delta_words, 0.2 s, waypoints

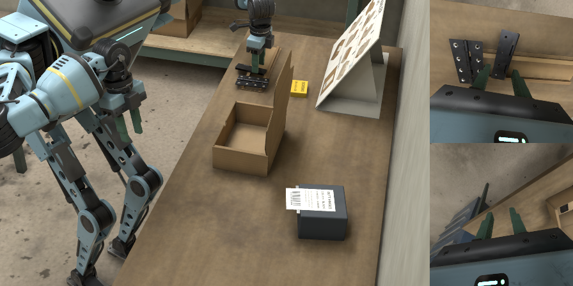R -204 946 1307, 16 98 -13, 62 0 78, 35. L 143 1081 1873, 0 100 3, 39 -3 92, 46. Base. Camera 1119, 0 60 80, 100 0 0

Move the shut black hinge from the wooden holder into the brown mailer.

R right 0 L right 2 down 14 near 1 tipnear 1 cw 1 B500500500
